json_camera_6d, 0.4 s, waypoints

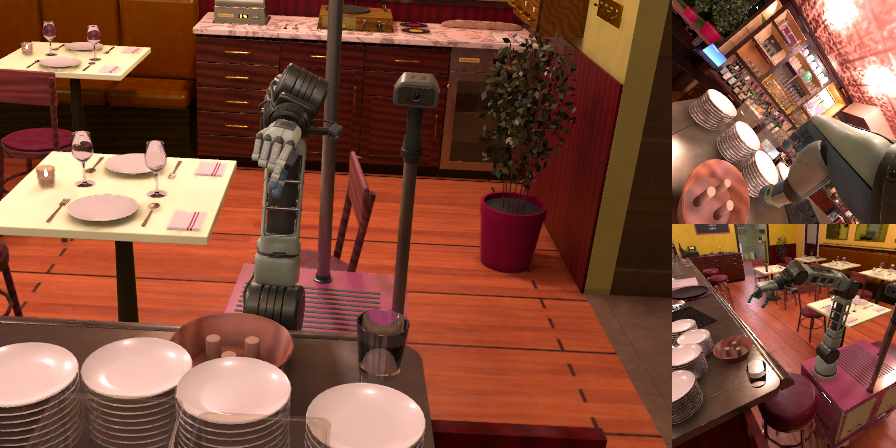R -94 -59 1292, -24 96 -15, -1 -15 -99, 36, tips 12 6 105, 12 73 105, 5 36 63, -9 34 55, -18 33 50. Camera 727, 5 -92 -40
{"arm": {"position": [-0.094, -0.059, 1.292], "rotation": [0.972, 0.232, -0.046, -0.010, -0.152, -0.988], "gripper": 0.036, "thumb": [0.012, 0.006, 0.105], "index": [0.012, 0.073, 0.105], "middle": [0.005, 0.036, 0.063], "ring": [-0.009, 0.034, 0.055], "little": [-0.018, 0.033, 0.050]}}

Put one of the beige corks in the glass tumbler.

{"arm": {"position": [-0.104, 0.000, 1.248], "rotation": [0.882, 0.282, 0.378, 0.384, 0.038, -0.923], "gripper": 0.036, "thumb": [0.012, 0.006, 0.105], "index": [0.013, 0.073, 0.105], "middle": [0.005, 0.037, 0.063], "ring": [-0.009, 0.034, 0.055], "little": [-0.018, 0.033, 0.050]}}
